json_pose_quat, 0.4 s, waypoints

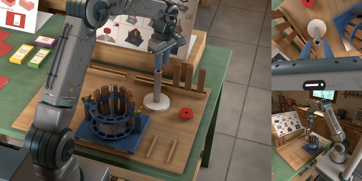R 605 -157 216, -1 1 -100, -90 43 1, 29. Base. Camera -614 -482 1186, 71 25 -66, 33 -94 1
{"arm": {"position": [0.605, -0.157, 0.216], "rotation": [0.001, 0.533, -0.846, -0.005], "gripper": 0.029}, "base": [0.000, 0.000, 0.000]}

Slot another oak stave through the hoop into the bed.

{"arm": {"position": [0.711, -0.194, 0.180], "rotation": [-0.001, 0.706, -0.708, 0.000], "gripper": 0.032}}
